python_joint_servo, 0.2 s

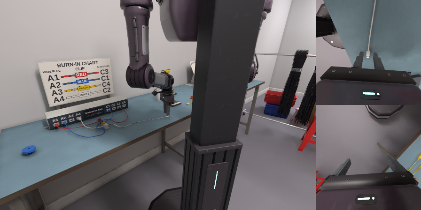R joints -6 -5 36 99 -3 -91 -9, 348 -424 894, 0 0 -100, 42 91 0, 110. L joints -6 2 -33 85 6 -78 -51, 355 43 815, 0 0 -100, 98 20 0, 30. Torso joints 916. Base. Camera -533 278 1230, 91 -18 -37, -20 -98 -1
right.servo_j([-0.105, -0.081, 0.634, 1.725, -0.059, -1.593, -0.149])
right.gripper.move(0.110)
left.servo_j([-0.100, 0.044, -0.572, 1.476, 0.099, -1.366, -0.894])
left.gripper.move(0.030)
torso.move(0.916)
base.move(0.000, 0.000, 0.000)

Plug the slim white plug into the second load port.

left.servo_j([-0.087, 0.033, -0.570, 1.408, 0.089, -1.317, -0.894])
